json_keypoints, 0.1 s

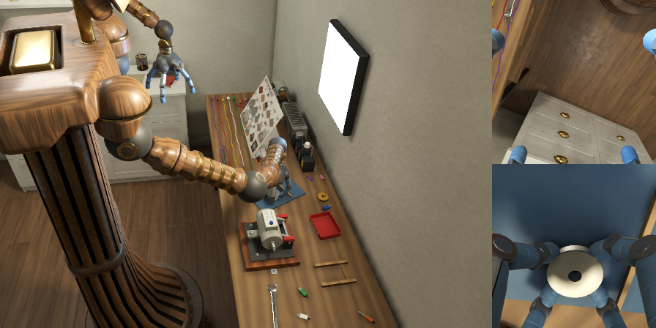R 686 54 846, 0 0 -100, 91 -41 0, 54, tips 0 -36 178, 38 0 178, 0 37 178, -35 0 178. L 329 529 1215, 0 0 -100, -49 -87 0, 195, tips 0 110 179, 110 0 179, 0 -110 179, -110 0 179. Base. Camera 72 -1170 2166, 28 71 -64, 94 -34 2
{"right": {"points": [686.3, 53.7, 966.0, 652.1, 68.6, 846.2, 719.4, 38.8, 845.9], "thumb": [0.0, -36.3, 178.0], "index": [37.8, 0.1, 178.0], "middle": [-0.2, 36.8, 178.0], "ring": [-35.4, 0.0, 178.0]}, "left": {"points": [329.1, 530.0, 1335.2, 276.7, 435.3, 1215.7, 381.2, 623.6, 1214.7], "thumb": [0.0, 109.7, 178.8], "index": [109.8, 0.0, 178.8], "middle": [0.0, -109.8, 178.8], "ring": [-109.8, 0.0, 178.8]}, "base": [0.0, 0.0, 0.000]}

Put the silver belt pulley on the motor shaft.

{"right": {"points": [685.8, 53.4, 971.0, 658.5, 65.3, 851.1, 712.1, 41.5, 850.9], "thumb": [0.0, -25.8, 173.6], "index": [21.2, 0.1, 171.3], "middle": [-0.1, 20.3, 171.6], "ring": [-19.5, 0.0, 171.7]}, "left": {"points": [328.9, 529.8, 1335.2, 276.5, 435.2, 1215.7, 381.1, 623.5, 1214.8]}}
